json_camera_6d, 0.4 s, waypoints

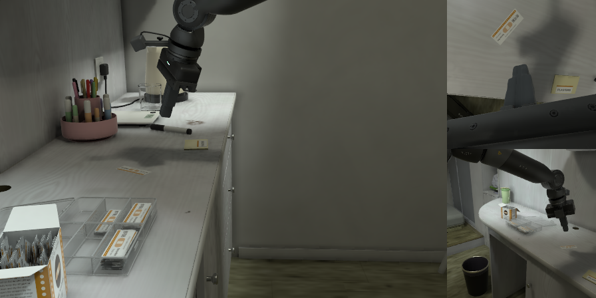R -123 -82 1026, -31 84 44, -41 -54 74, 0. Camera 332, -1 -96 -28
{"arm": {"position": [-0.123, -0.082, 1.026], "rotation": [-0.857, -0.045, -0.513, -0.413, -0.536, 0.737], "gripper": 0.000}}

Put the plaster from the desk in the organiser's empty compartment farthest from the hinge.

{"arm": {"position": [-0.192, -0.027, 1.031], "rotation": [-0.727, 0.021, -0.686, -0.575, -0.566, 0.592], "gripper": 0.000}}
